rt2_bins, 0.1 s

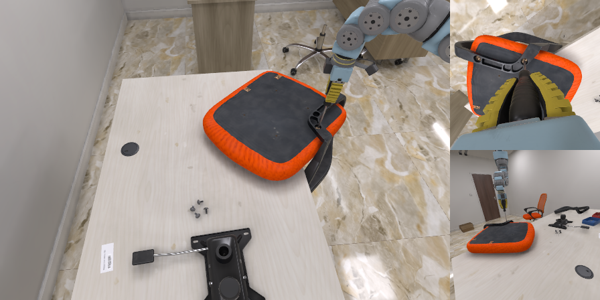R 780 -65 244, 1 0 -100, -24 97 0, 17. Base. Camera 772 720 854, 28 -56 -78, -90 -44 -2

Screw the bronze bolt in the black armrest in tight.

0 129 128 128 128 129 107 241 128 128 128
